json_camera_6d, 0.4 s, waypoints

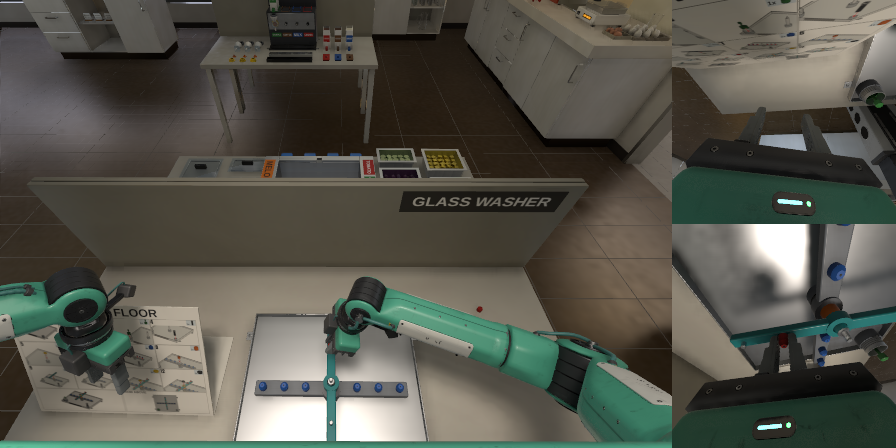R -13 291 741, -35 68 65, 0 69 -72, 14. L -426 293 578, -10 87 48, 95 23 -21, 53. Base. Head 0 48. Camera 866, 0 -67 -75
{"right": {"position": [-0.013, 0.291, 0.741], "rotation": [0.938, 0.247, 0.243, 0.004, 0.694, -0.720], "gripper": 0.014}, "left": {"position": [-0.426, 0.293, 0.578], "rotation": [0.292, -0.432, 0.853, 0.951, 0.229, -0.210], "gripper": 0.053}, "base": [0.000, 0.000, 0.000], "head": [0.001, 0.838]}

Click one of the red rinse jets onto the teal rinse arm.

{"right": {"position": [-0.011, 0.286, 0.731], "rotation": [0.941, 0.211, 0.265, 0.002, 0.780, -0.626], "gripper": 0.000}, "left": {"position": [-0.426, 0.294, 0.577], "rotation": [0.292, -0.433, 0.853, 0.951, 0.229, -0.209], "gripper": 0.053}, "base": [0.000, 0.000, 0.000], "head": [0.002, 0.839]}
